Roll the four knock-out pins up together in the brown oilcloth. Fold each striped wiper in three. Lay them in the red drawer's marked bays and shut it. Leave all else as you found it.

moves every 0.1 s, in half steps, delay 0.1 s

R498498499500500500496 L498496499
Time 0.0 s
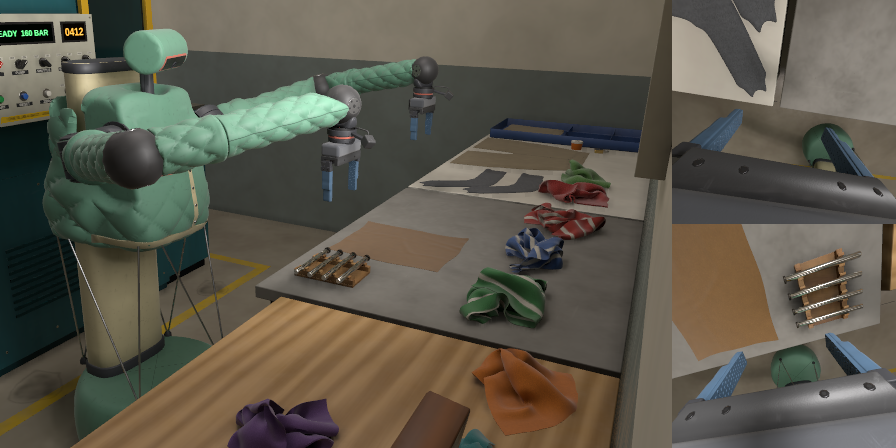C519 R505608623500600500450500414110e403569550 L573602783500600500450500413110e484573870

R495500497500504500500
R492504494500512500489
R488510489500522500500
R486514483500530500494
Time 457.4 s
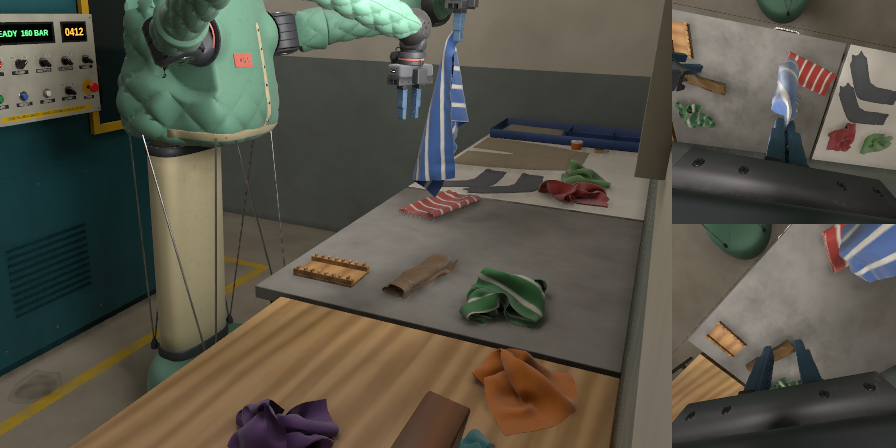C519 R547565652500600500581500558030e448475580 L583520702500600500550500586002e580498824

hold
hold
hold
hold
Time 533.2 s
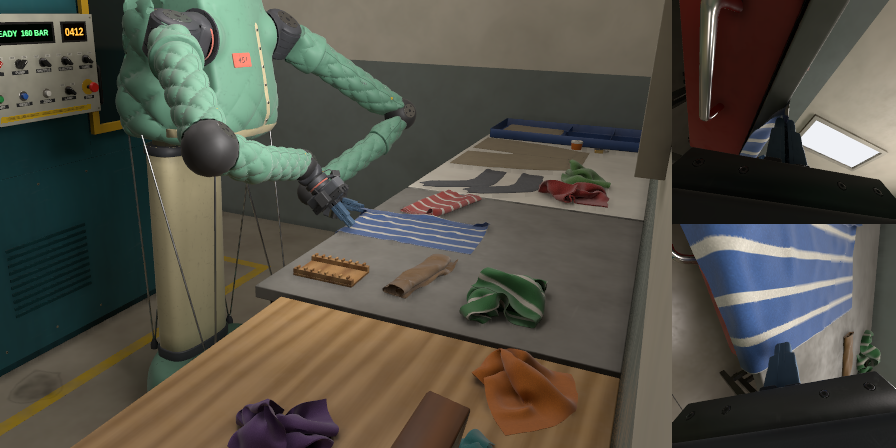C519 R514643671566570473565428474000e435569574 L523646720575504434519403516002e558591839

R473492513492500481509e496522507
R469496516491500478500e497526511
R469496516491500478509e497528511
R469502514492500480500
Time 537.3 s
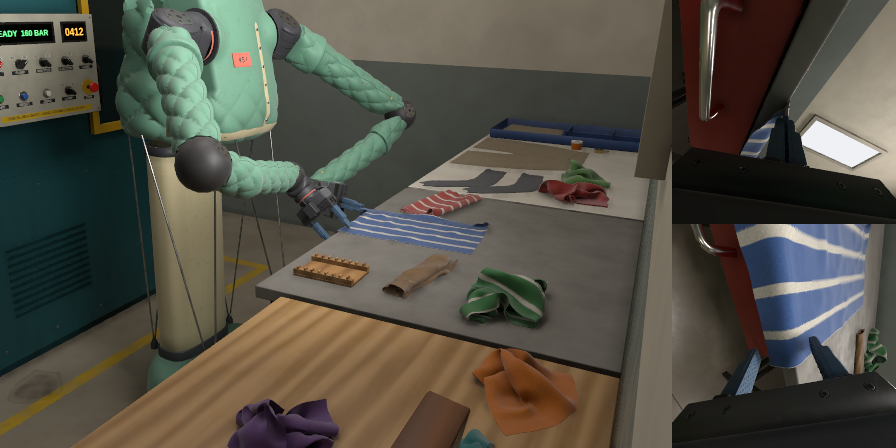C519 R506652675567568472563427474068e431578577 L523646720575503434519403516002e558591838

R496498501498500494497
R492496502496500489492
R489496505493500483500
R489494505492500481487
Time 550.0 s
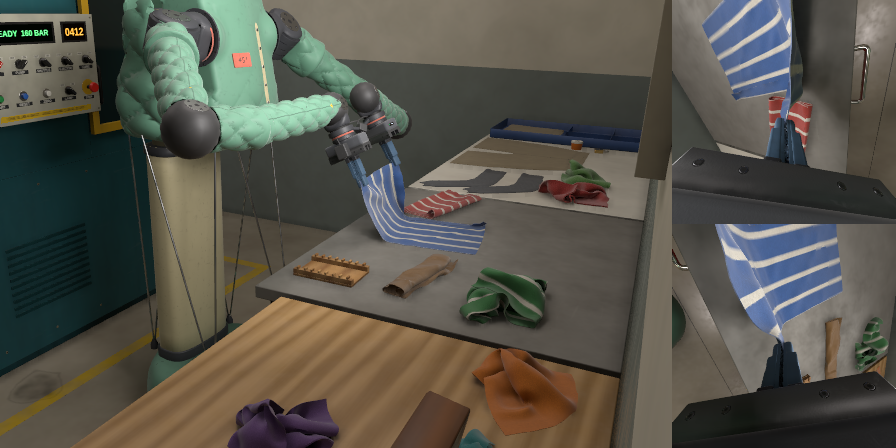C519 R521610659539590481581457460002e428556567 L547608711543589486441540570002e556597833

R502470493506500513500 L503468495495472516500e528468477
R500464494506500513500 L502462493497476518500e534462475
R500456492506502513500e506468494 L500456494499480517500e538454474
R499444490506502513500 L499444490501484516500e546436471
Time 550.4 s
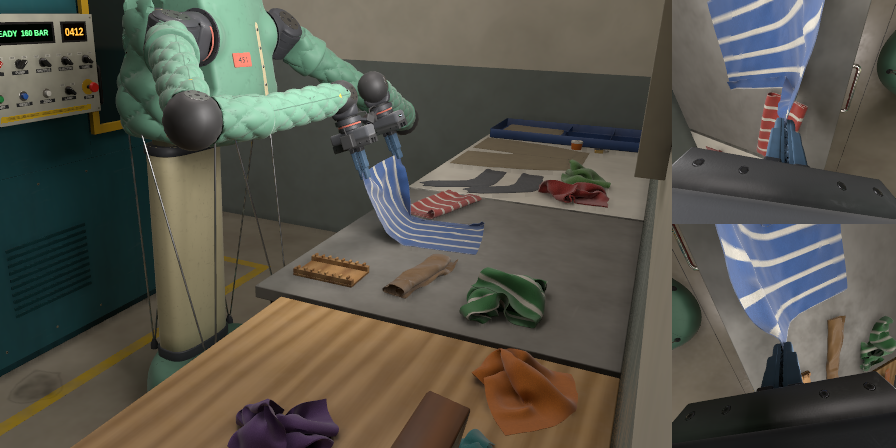C519 R522604657530594485584466458002e429551566 L548602710535593491425533556002e563590828

R496436489507500515500 L497436490503488516500e550420472
R495434491509500514500 L497432490505492515500e552410471
R495432491509500514500 L497432490505492515500e549406475
R495432489507500515500 L495432491505492515500e543404476
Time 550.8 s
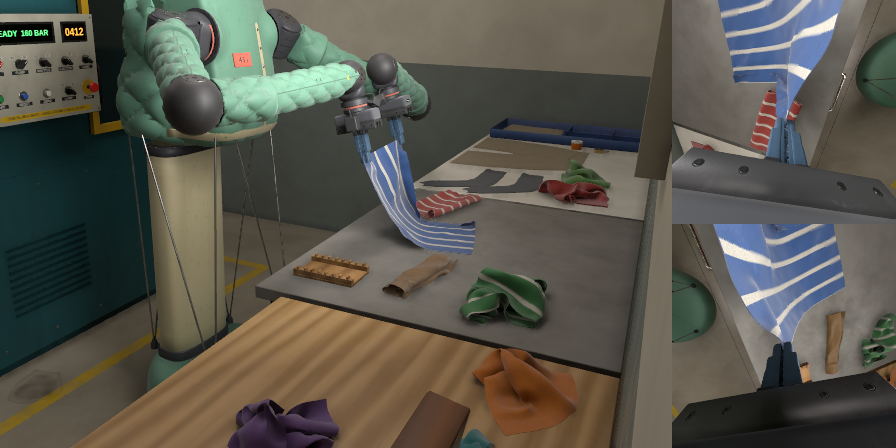C519 R522593655522597489586475456002e429544565 L548591708526596495418525551002e570577824

R495430489507500515500 L495430491505492515500e540396479
R495434491506500513500 L495434491505492515500e533402484
R495434491506500513500 L496432493505492515500e527402485
R494430494505500509500 L494430494504494511500e525396492
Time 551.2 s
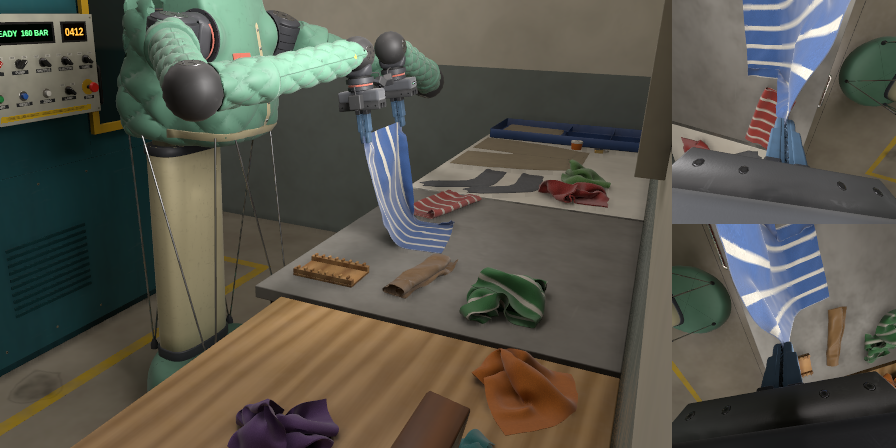C519 R521578653512599494588487455002e430535564 L547576705515599500412513546002e580550819

R493432498502500506500 L495430497e519392494
R493432498501500504500 L493430498501500502500e515390500
R494428500 L493428498501500502500e510390497
R494430500501500502500e508490500 L494430500501500504500e504390499
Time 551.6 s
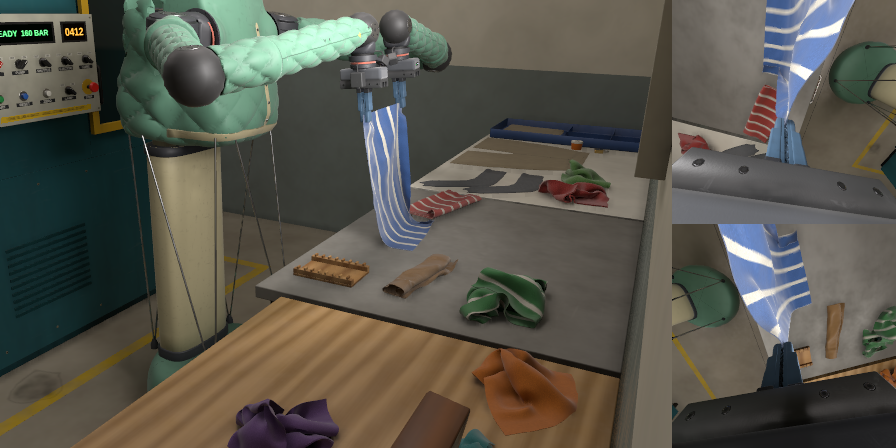C519 R520564651508600496589491455002e430528564 L547562704512599502411509545002e583527819

R494432500501500502500e506474500 L494430500e498396501
R496430499501500504500 L493428498501500504500e498422492
R494432500501500504500 L491432499e499454490
R494430500501500504500e507462502 L493430498501500504500e498460486
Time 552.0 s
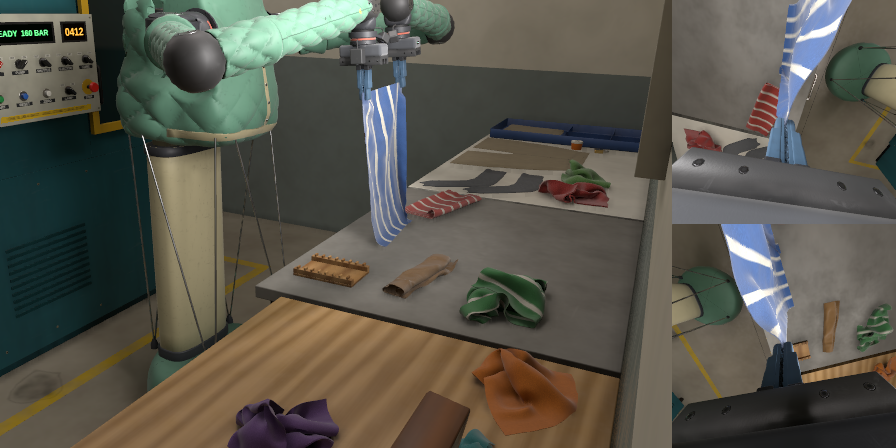C519 R519551651506600497589493455002e432521564 L546549704509600503411507545002e583509819

R494432500e498440501 L496432499e493440492
R494444500501500502500e496446501 L494446500e493442498
R492462502e501472502 L494464502501500502500e496472495
R494482502 L496480501
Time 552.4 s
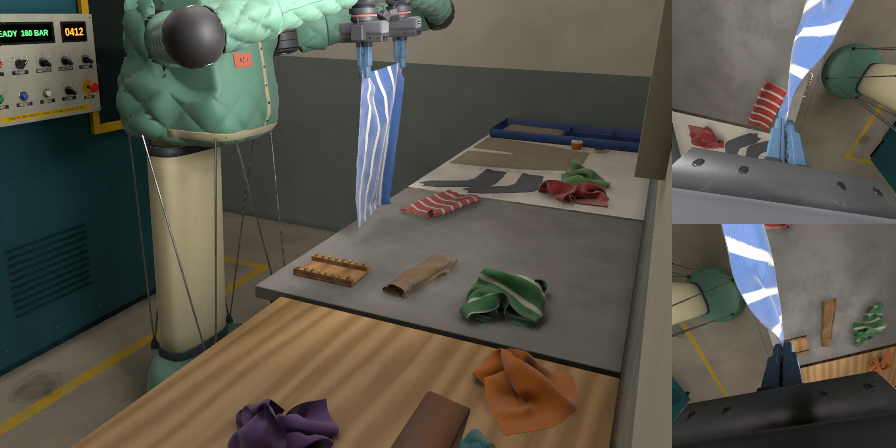C519 R518539651505600497589494455002e431512564 L545538703508600504411506545002e582499819

R500492500
hold
hold
hold
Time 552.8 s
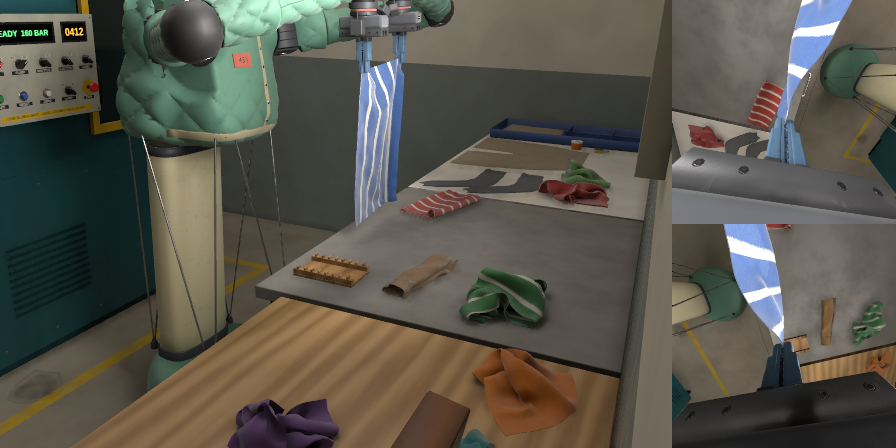C519 R518538650505600498589495455002e431510564 L545535703507600504411505545002e581498819

hold
R495496504 L495496504
R497496503 L495496506
hold
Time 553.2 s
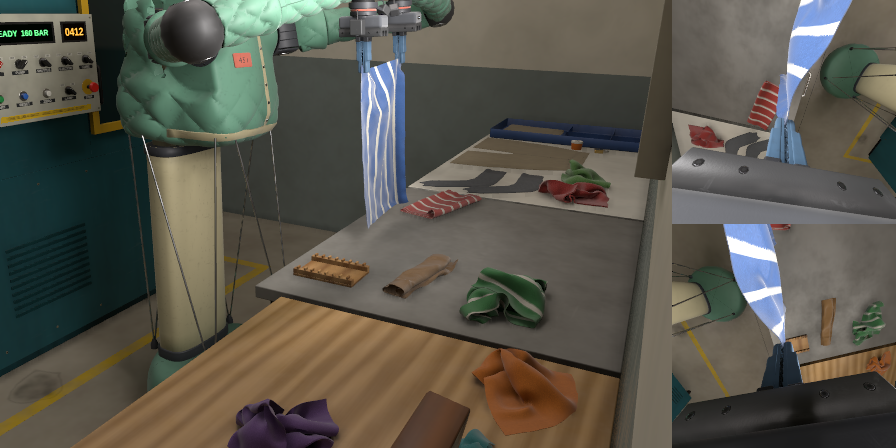C519 R518537651505600497589495455002e431510564 L545535704507600504411505545002e581498819

R499496502
L498496501
hold
hold
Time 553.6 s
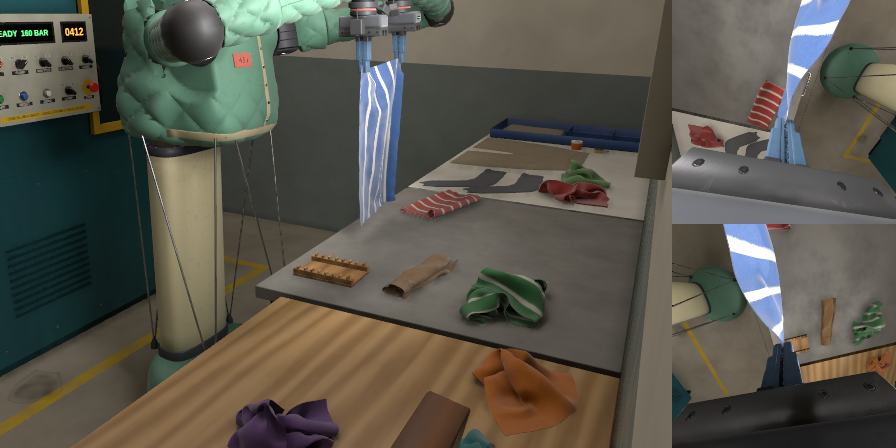C519 R518537651505600497589495455002e431510564 L545535704507600504411505545002e581498819

hold
hold
hold
hold
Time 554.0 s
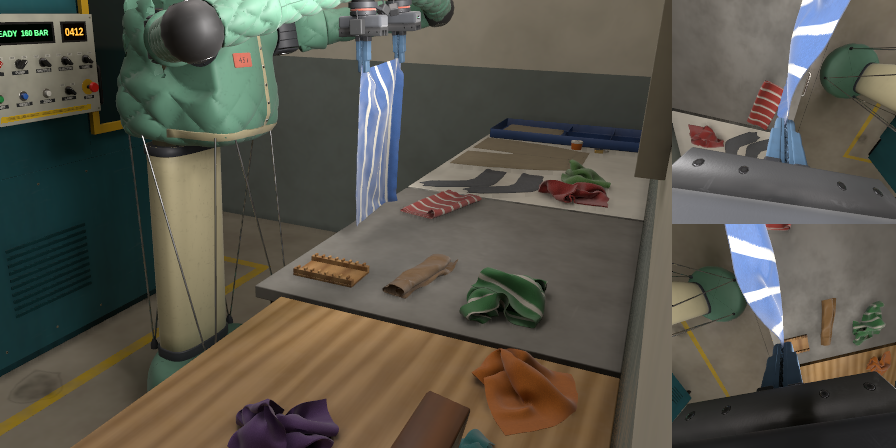C519 R518537651505600497589495455002e431510564 L545535704507600504411505545002e581498819

hold
hold
hold
hold
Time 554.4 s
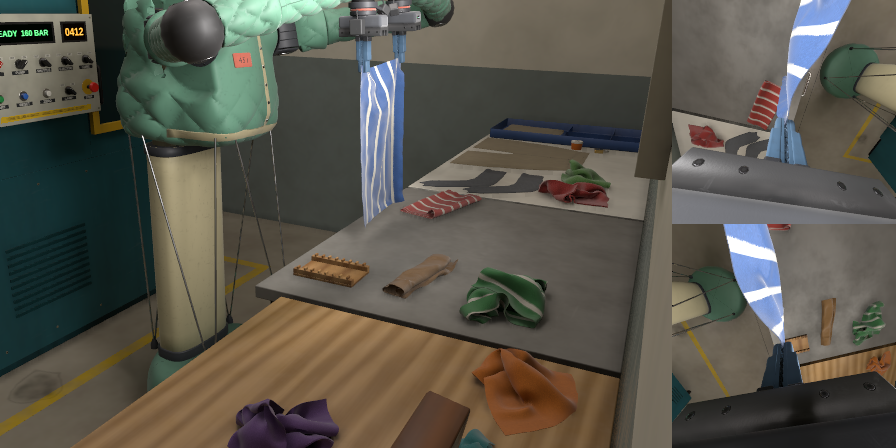C519 R518537651505600497589495455002e431510564 L545535704507600504411505545002e581498819

hold
hold
hold
hold
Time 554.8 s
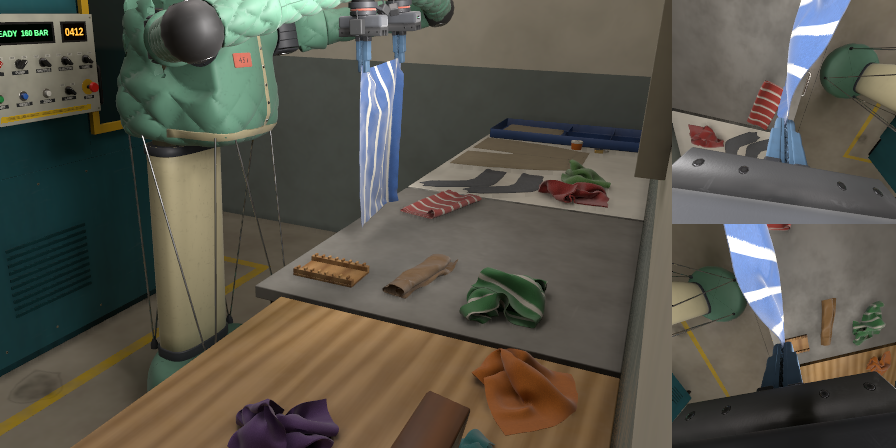C519 R518537651505600497589495455002e431510564 L545535704507600504411505545002e581498819

hold
hold
hold
hold
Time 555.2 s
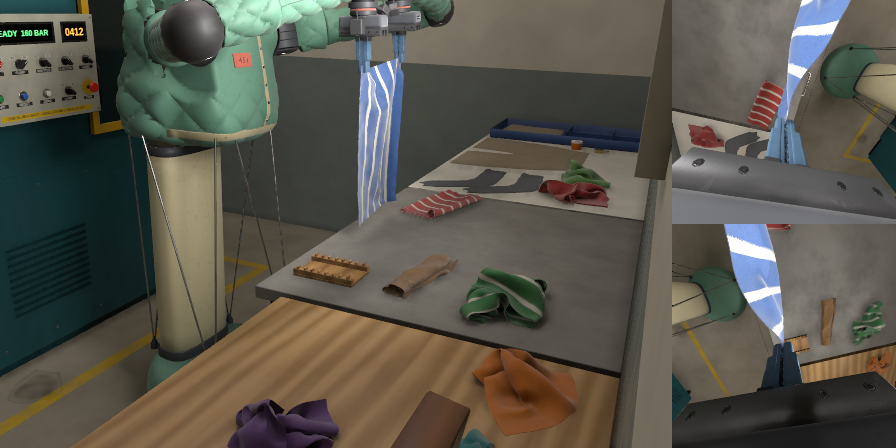C519 R518537651505600497589495455002e431510564 L545535704507600504411505545002e581498819

hold
hold
hold
hold
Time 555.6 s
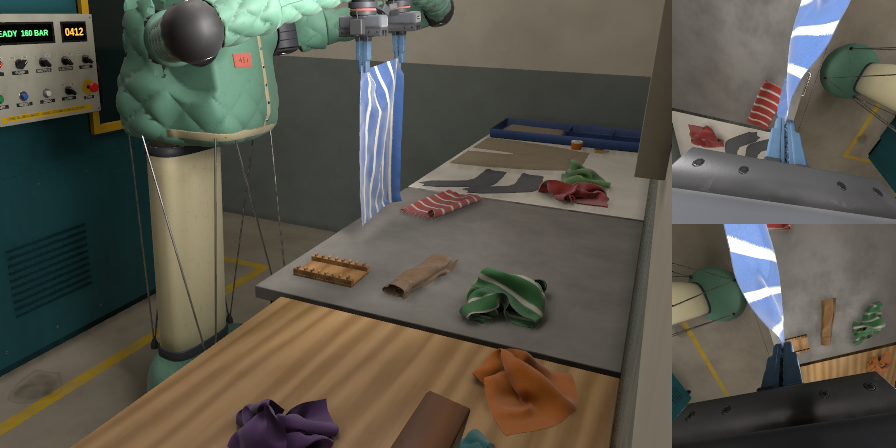C519 R518537651505600497589495455002e431510564 L545535704507600504411505545002e581498819

hold
hold
hold
hold
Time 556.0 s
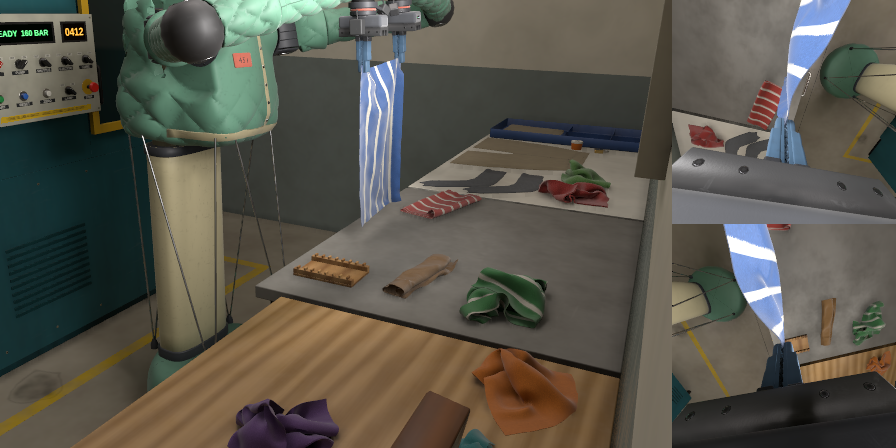C519 R518537651505600497589495455002e431510564 L545535704507600504411505545002e581498819

hold
hold
hold
hold
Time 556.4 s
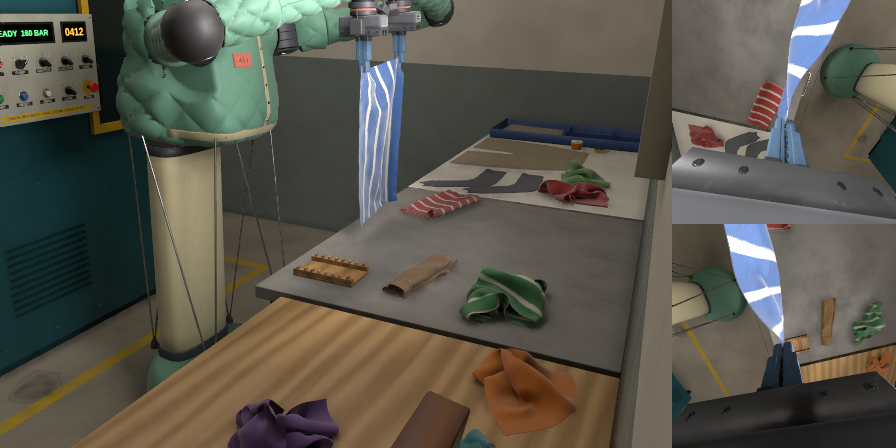C519 R518537651505600497589495455002e431510564 L545535704507600504411505545002e581498819

hold
hold
hold
hold
hold
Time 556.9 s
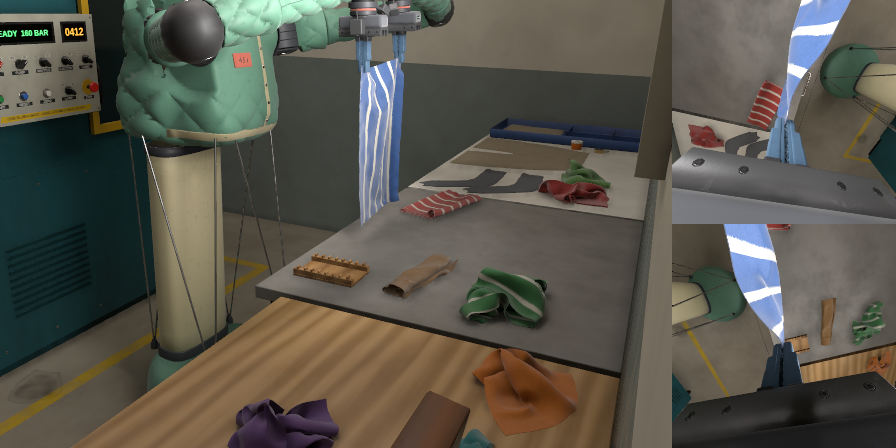C519 R518537651505600497589495455002e431510564 L545535704507600504411505545002e581498819

hold
hold
hold
hold
hold
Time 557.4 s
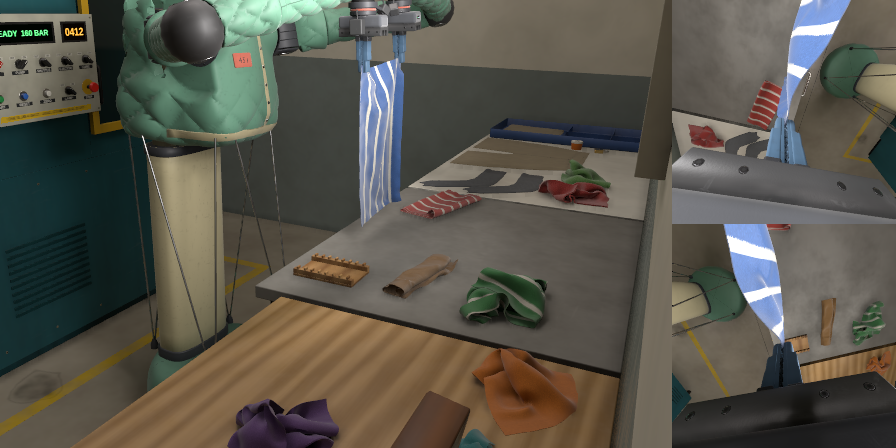C519 R518537651505600497589495455002e431510564 L545535704507600504411505545002e581498819

hold
hold
hold
hold
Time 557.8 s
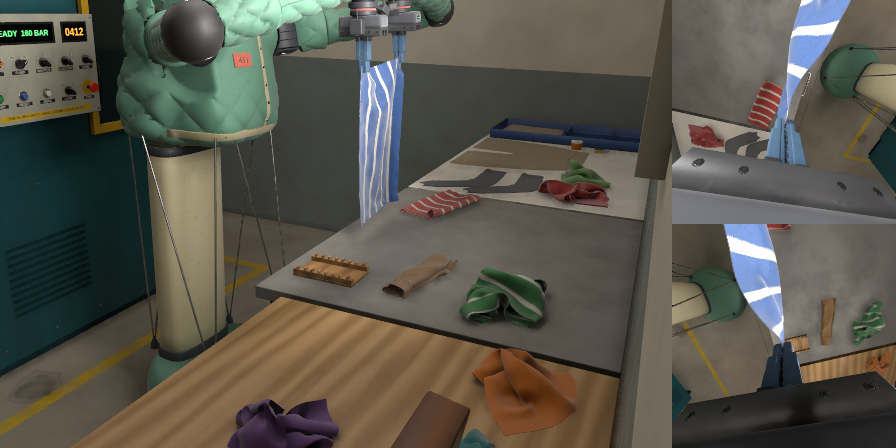C519 R518537651505600497589495455002e431510564 L545535704507600504411505545002e581498819

hold
hold
hold
hold
hold
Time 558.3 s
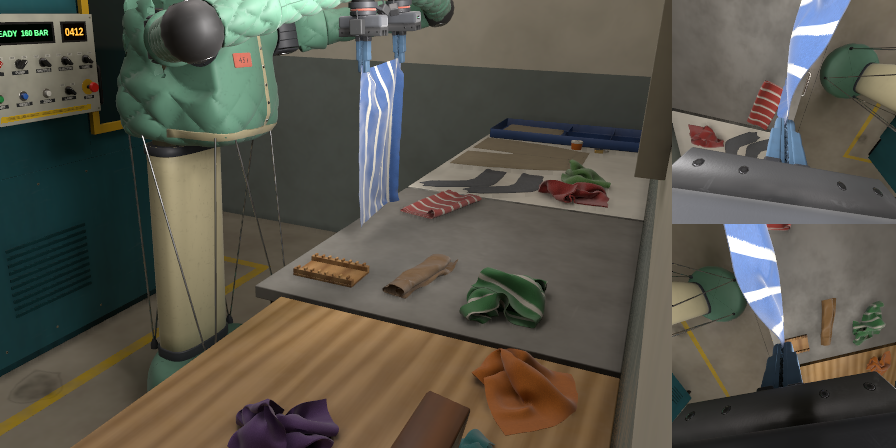C519 R518537651505600497589495455002e431510564 L545535704507600504411505545002e581498819

hold
hold
R489498512501500502500 L487498512
R478498524 L476498524502500501500
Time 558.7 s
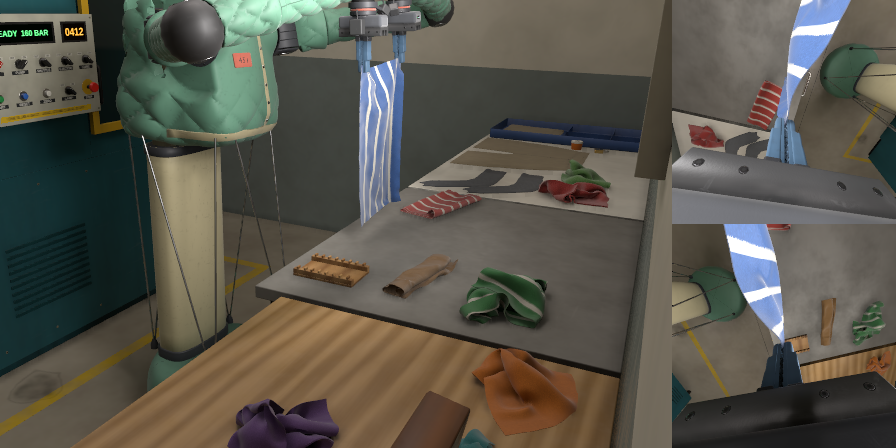C519 R517537651504600498589495455002e431510564 L544535704507600504411505545002e581498820

R466498538501500504500 L466498538503500503500
R456498547504500505500 L460498546502500506500
R453500550504500505500 L455500551502500506500
R456502547504500505500 L458502548504500505500
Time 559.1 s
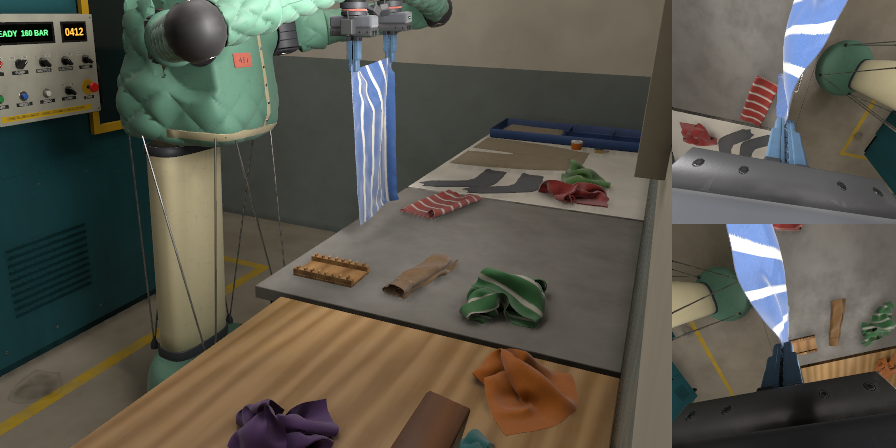C519 R511537658502600499589497455002e432510564 L538535712505600505411502545002e581499823

R460508541502500508500 L461508543504500507500e495506525
R467512535504500507500 L467514535504500507500
R470516532504500507500e511510503 L470516532504500507500
R471518530504500507500e512508505 L471518530504500507500
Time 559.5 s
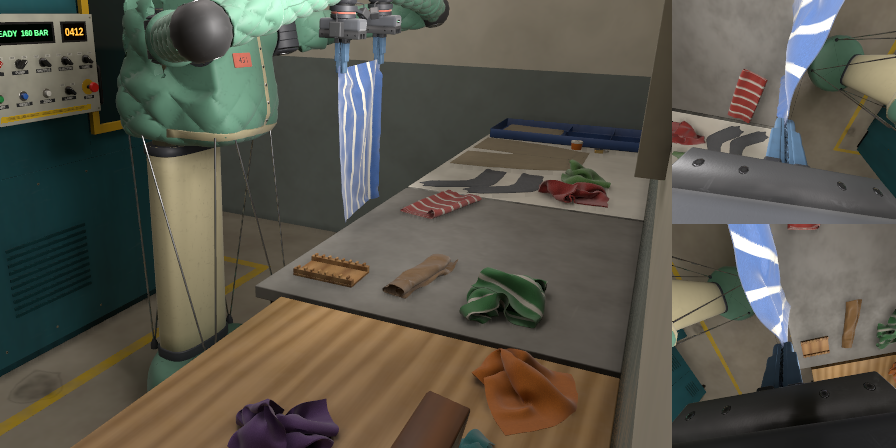C519 R503540667498600501589503455002e435511565 L530538721501600508411497545002e579500830

R473522527502500508500 L475522527502498508500
R477528526504500505500 L476528524502500506500
R484532517503500503500 L484530517501500504500
R492534509501500504500 L492532509503500503500
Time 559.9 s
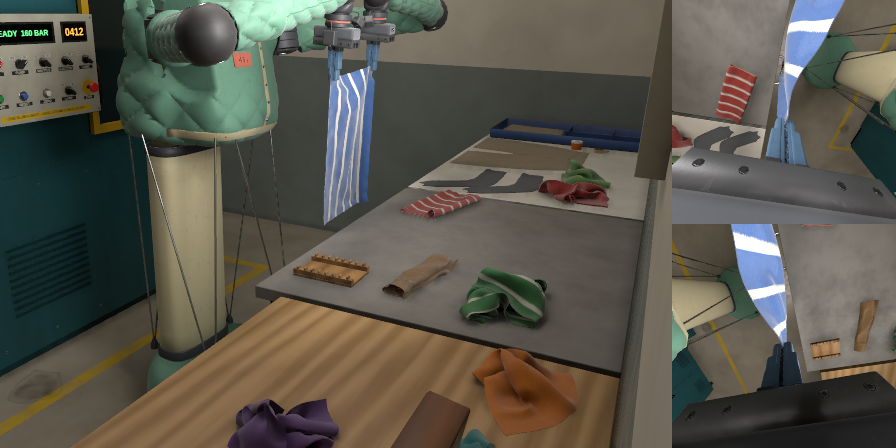C519 R499545672494600503589507455002e437512566 L526543725497600509411493545002e579502833

R497534503 L498534501
R502534499501500502500 L501534498501500502500
R508530491 L507528489
R514520483 L514520483
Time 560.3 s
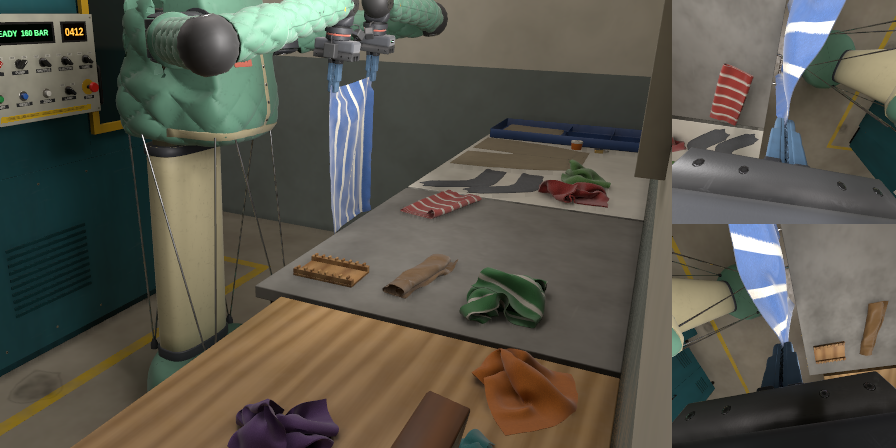C519 R500554672492600504589509455002e437518566 L527551725495599510411491545002e579508834

R520512475 L520512477
R523506472 L521506473
R523502472 L522502470
R523504472 L523504472
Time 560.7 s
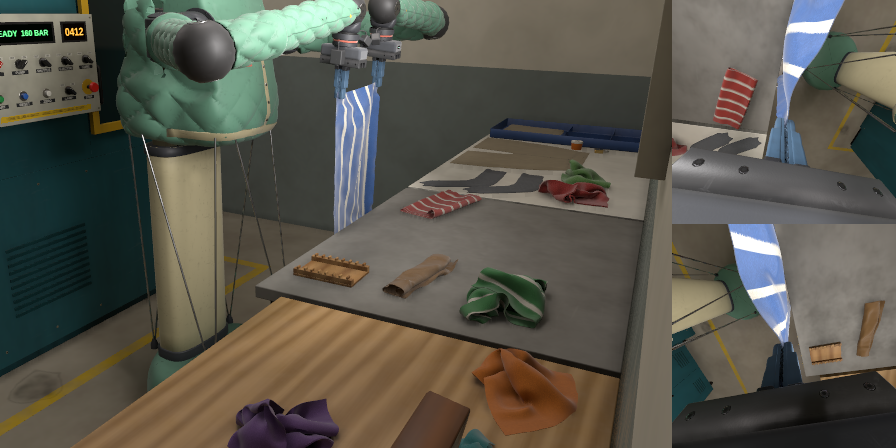C519 R504556667492600504589509455002e435520565 L531554720495599510411491545002e581510830

R523508472 L523508474500500500500
R523512474500500500500 L523512474e506510477
R524516476 L523516474501500502500e506512477
R524520476501500502500e496514501 L524520476e504512480
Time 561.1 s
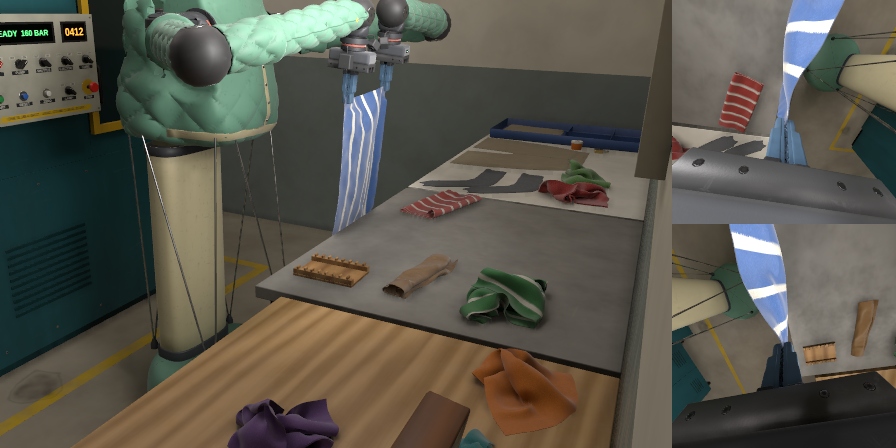C519 R510559661492600504589509455002e433522564 L537557714495599511411490545002e582511826

R524520476e501512502 L525522478e505518482
R523518478e502514501 L523518478500500500500
R516516485500500500500e502514501 L516514483
R511510488 L509510489
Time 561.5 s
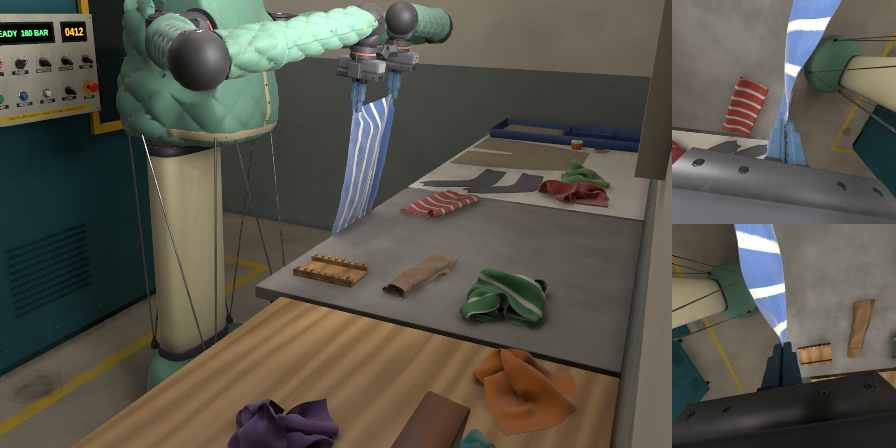C519 R514563656491600504589510455002e433523564 L542561710494599511411490545002e582513824

L503504495
R500498500500500500500
hold
hold
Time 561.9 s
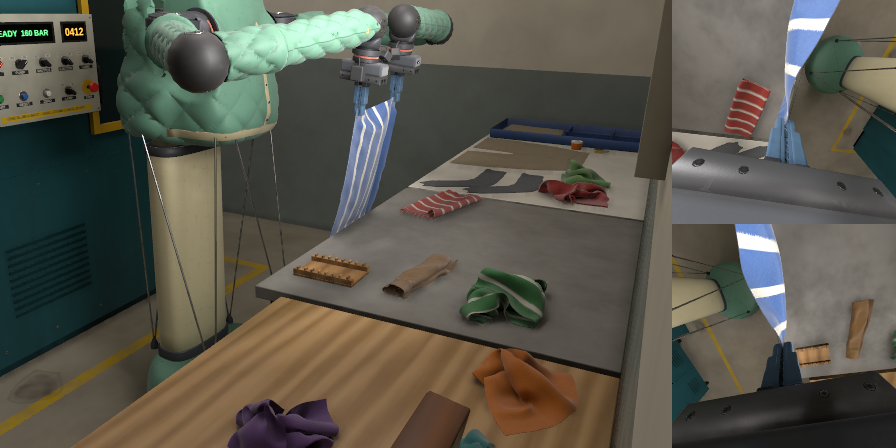C519 R516564655491599504589510455002e433524564 L543562709494599511411490545002e583514823

hold
hold
L500498500
R498498501
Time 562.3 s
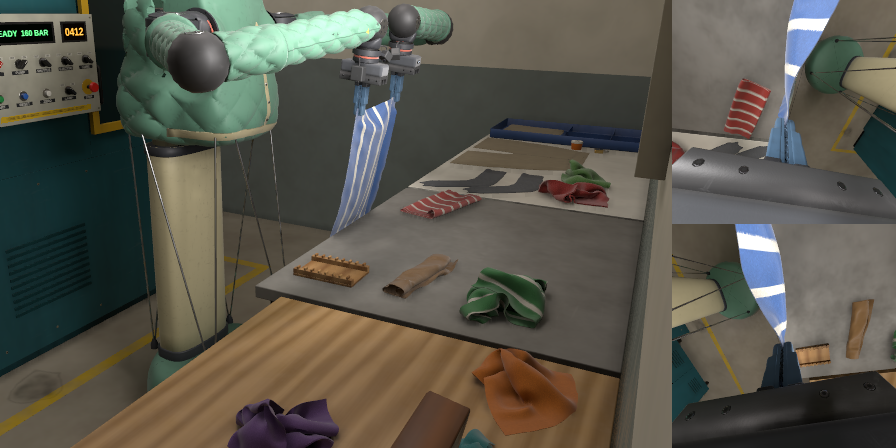C519 R516564655491599504589510455002e433524564 L543562708494599511411490545002e583514823

hold
hold
hold
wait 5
R505506496501500502500 L505506496501500502500
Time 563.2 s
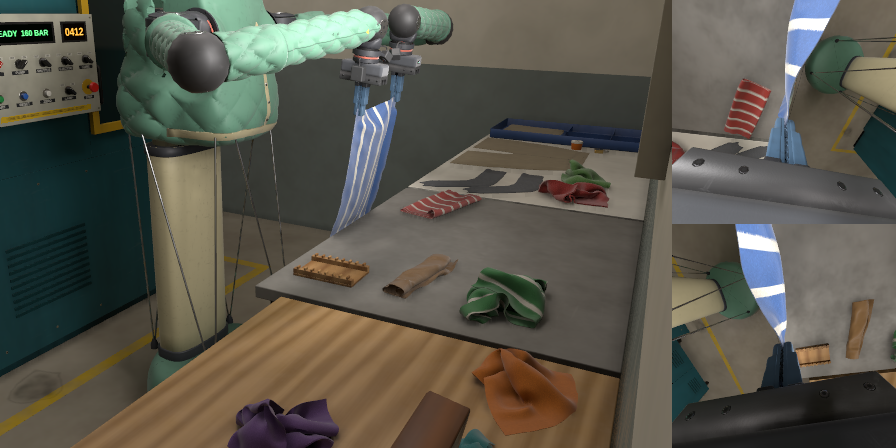C519 R516564655491599504589510455002e433524564 L543562708494599511411490545002e583514823

R514516491 L514516490
R523530487502500501500 L522530485501500502500
R528538483502500501500 L528536483501500502500
R530540482501500502500 L530540482
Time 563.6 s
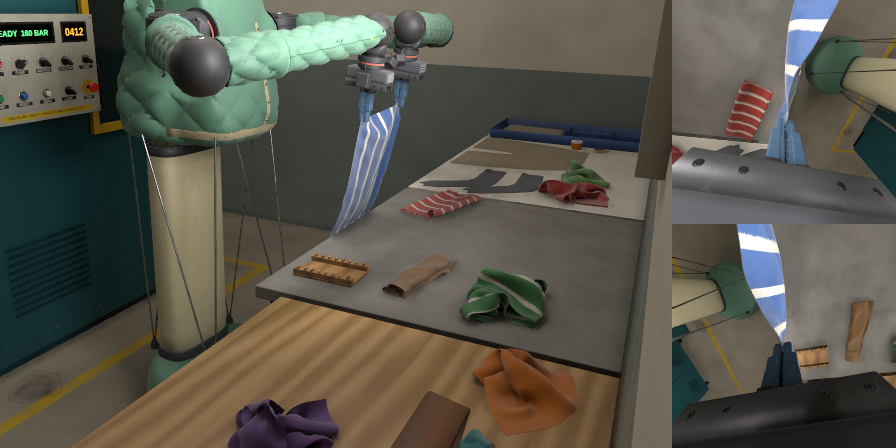C519 R520570652489599506589512455002e434528565 L547568706492599512411488545002e583517821

R530540482501500502500 L530540482501500502500
R528538483501500502500 L530538482501500502500
R530538482501500502500 L530538482
R532538482 L531540480501500502500
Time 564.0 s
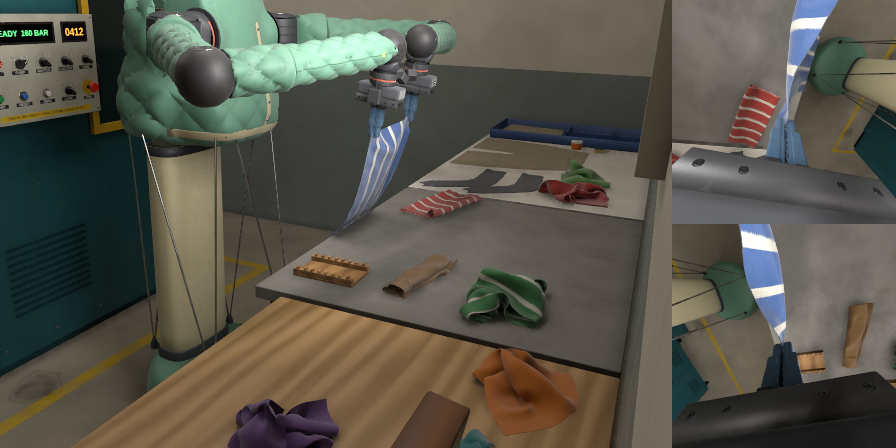C519 R527579648488599506588514455002e436532566 L554577701491599512412486545002e583522819

R532540482501500502500 L533538479
R532538482e519514509 L532538482501500502500e506518477
R533536479501500502500e522516510 L532536482
R533536479e522522512 L534536481
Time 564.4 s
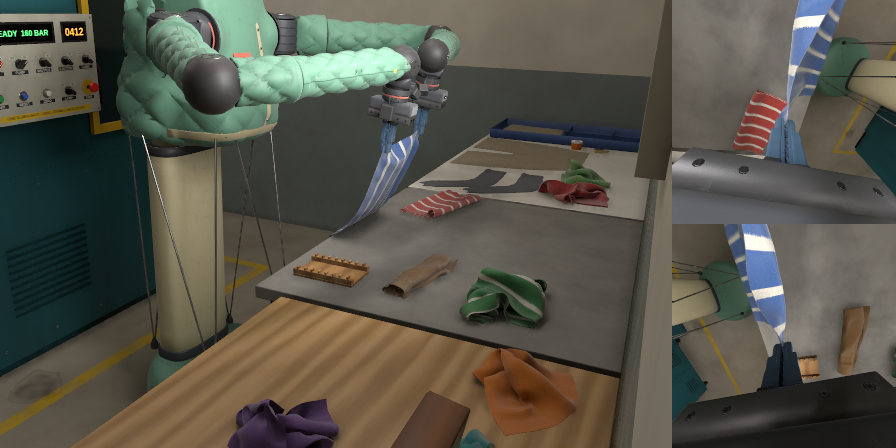C519 R534587644486599507588515455002e439535567 L562585697489599513412485545002e584525815

R532536482e522520512 L534536481501500502500
R533536484501500502500 L532536482
R534536481 L534538481
R534538481 L534538481502500501500
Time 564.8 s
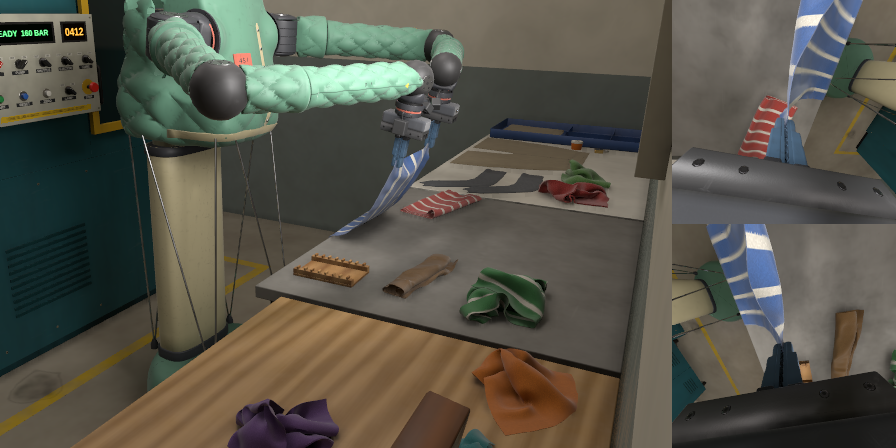C519 R542595640485599507588517456002e442539569 L569593693488598513412483545002e584529812

R534538481500500500500 L534538481
R534536481502500501500 L534534481
R536536481 L534536481500500500500
R534536481501500502500 L534536481501500502500
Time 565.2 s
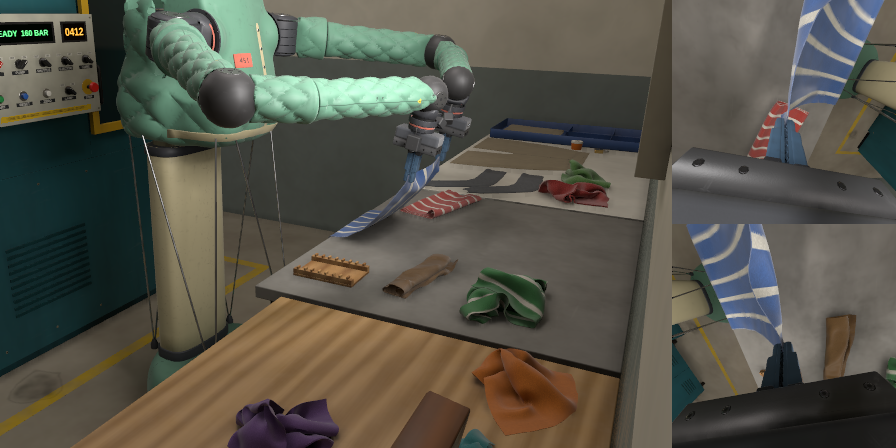C519 R549604635484598509588519456002e446543571 L577602689487598515412482544002e584533807

R535534483 L534534481
R534534481 L536534481
R534536481501500502500 L536536481501498502500e499520463
R534536481 L534536481e499518456
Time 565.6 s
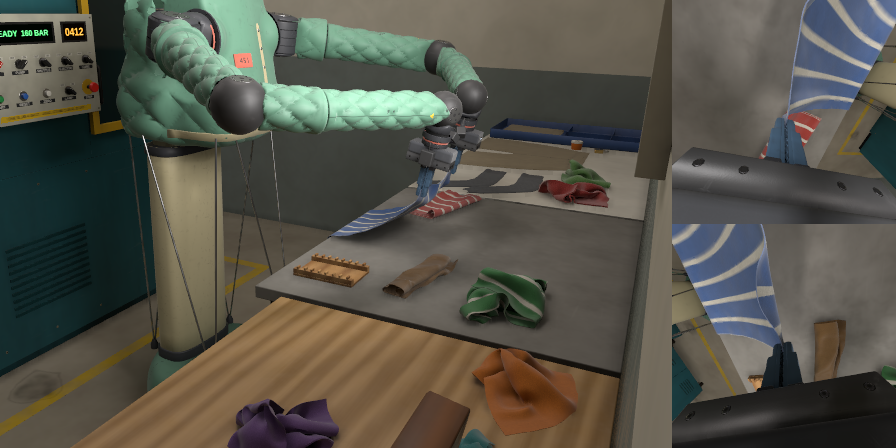C519 R557612631482598509587520456002e451546574 L584610684486598515412480544002e584537802

R534534481 L534534481501500502500
R527526485500500500500 L525526486
R517516493 L516516491
R507506496 L507506496
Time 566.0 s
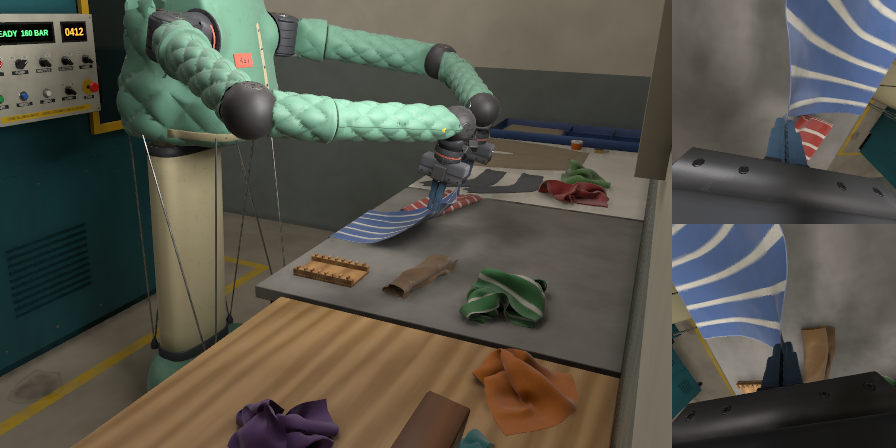C519 R563618628481598509587521456002e455549577 L590616681485598516413479544002e584539797

hold
R498496501
hold
hold
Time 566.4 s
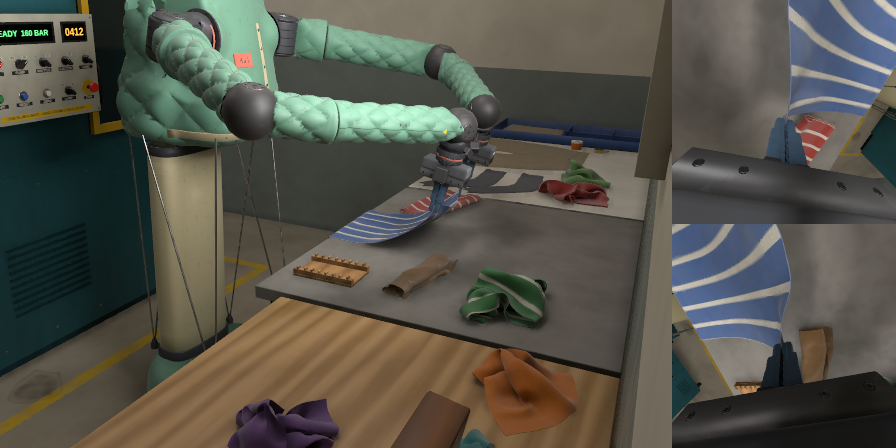C519 R563618628482598509587520456002e455549577 L590616681485598516413479544002e584540797

hold
hold
hold
hold
hold
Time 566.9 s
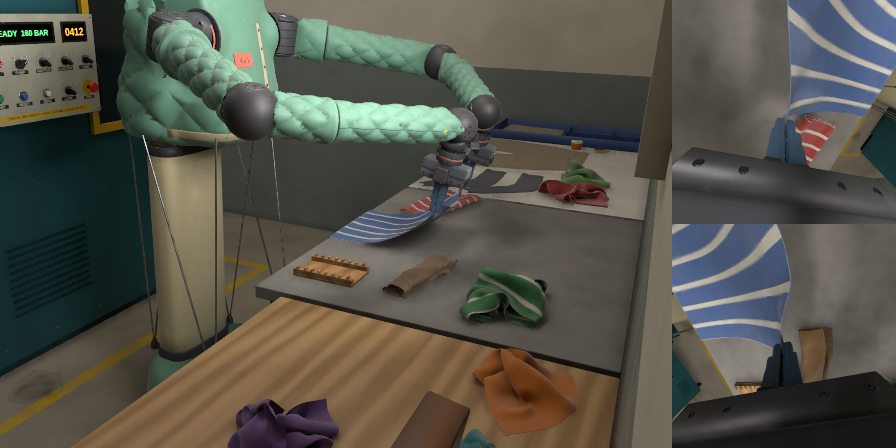C519 R563618628482598509587521456002e455549577 L590616681485598516413479544002e584540797

hold
hold
hold
hold
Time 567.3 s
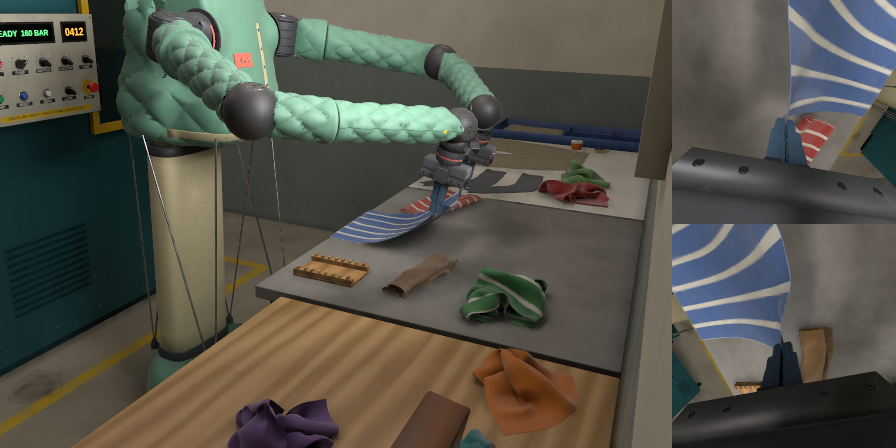C519 R563618628482598509587521456002e455549577 L590616681485598516413479544002e584540797

hold
hold
hold
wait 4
R504502499501500502500 L504502499501500502500
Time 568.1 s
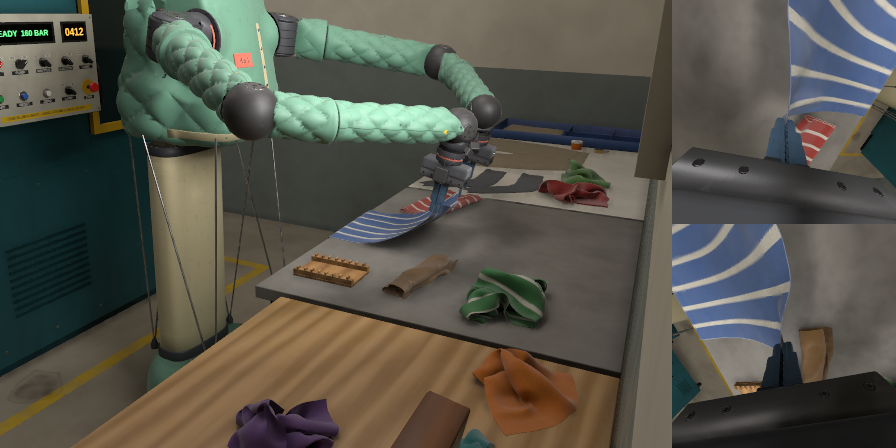C519 R563618628482598509587521456002e455549577 L590616681485598516413479544002e584540797

R509506495501500504500 L509508495501500504500
R515512493504500505500e532508522 L517514493501500504500
R520516492504500505500 L522518489503500503500
R522518491502500506500 L524520489504500505500
